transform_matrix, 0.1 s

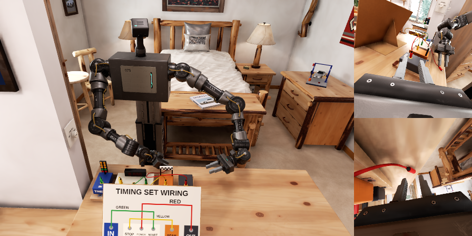R 353 202 860, -28 68 -67, -93 -38 0, 30. L 469 446 961, 40 -90 -16, -91 -40 0, 30. Base. Camera 1357 321 1796, -86 -6 -51, -8 100 2
right matrix: 0.254 -0.925 -0.282 0.353 -0.624 -0.379 0.683 0.202 -0.739 0.002 -0.674 0.860; gripper: 0.030
left matrix: 0.064 -0.915 0.399 0.469 -0.143 -0.404 -0.904 0.446 0.988 0.001 -0.157 0.961; gripper: 0.030
base: 0.000 0.000 0.000

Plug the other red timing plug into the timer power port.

right matrix: 0.282 -0.907 -0.312 0.353 -0.612 -0.420 0.670 0.202 -0.739 0.003 -0.674 0.840
left matrix: 0.064 -0.915 0.399 0.469 -0.143 -0.404 -0.904 0.446 0.988 0.001 -0.156 0.961
